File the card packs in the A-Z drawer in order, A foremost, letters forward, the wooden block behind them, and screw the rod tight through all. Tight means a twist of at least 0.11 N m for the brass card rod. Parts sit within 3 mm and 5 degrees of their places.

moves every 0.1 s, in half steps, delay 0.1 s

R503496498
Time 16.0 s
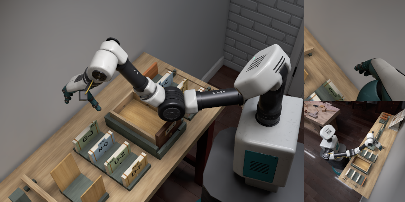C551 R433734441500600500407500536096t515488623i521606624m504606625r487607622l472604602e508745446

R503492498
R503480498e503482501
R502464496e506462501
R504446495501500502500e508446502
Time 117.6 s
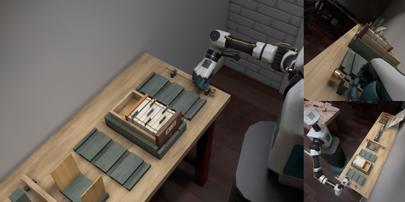C551 R545810518483595474441469425000t518537605i519553607m506543572r490540564l479539558e621751499

Rm500500497r500500497
R501488497m500500497r500500497l501500498
R501476497i497493496m500500497r500500497l500500498
R503458498t500508496m500500497l500500498
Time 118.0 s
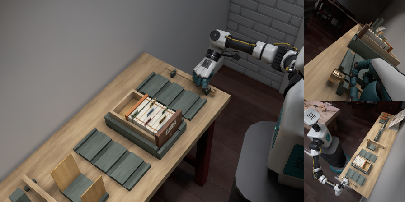C551 R545810518483595474441469425000t519538606i525551607m506544568r490540561l479539555e621751499

R508440494497500502500t501509495i497492495m500500497r500501497l500500498
R516438489490500507500
R525452483480500514500t502507497i499494497m500501498l500501499
R532470480473498521500t503504499i501497499r499502499
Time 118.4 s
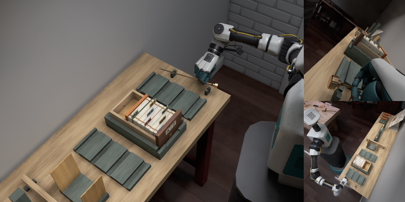C551 R547800517481593470442465427000t516538605i519551607m506544565r491541558l479539553e626743503

R535482481470498523500i501497498m500500501r499501501l500501501
R535490481468498524500
R534494479467498526500t502505497i501495496m500500502
R534494479467498526500
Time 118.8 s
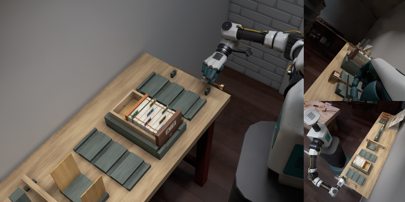C551 R553796513467581452450442436000t518538606i520552608m506544565r490542558l478540553e630740504

R535494476468498527500t502506497i501494496
R531494478472500522500t502507497i501493496m500500499l500501499
R526496482476498519500
R518494487484498511500t501508495i500492495m500500498r500501499
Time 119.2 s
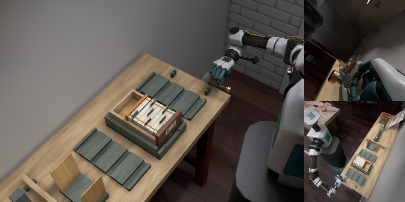C551 R559795509455563437462422450000t519538606i521551608m506544566r490542559l478541553e630744501

Rt501510494i499491494r500501498l500500499
hold
R498496497500500500500
Rt502510495m500501499r500501499l500501499
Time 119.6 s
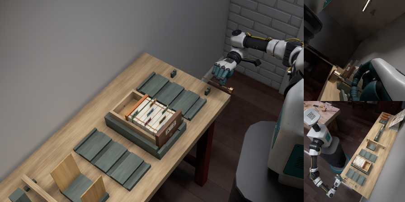C551 R561795507454558433465418454000t518538606i521551608m506544564r490542557l478541552e630746500

hold
B498504500
B494511500
B489520500
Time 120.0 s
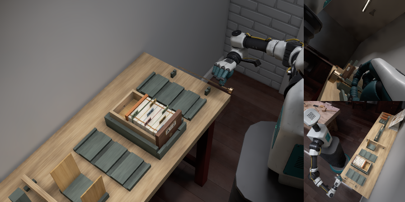C551 R561795507453557433465418454000t518538606i521551608m506545563r490543556l478542551e630746499

B485528500
R505492489 B482536500
B479542499
B477546499
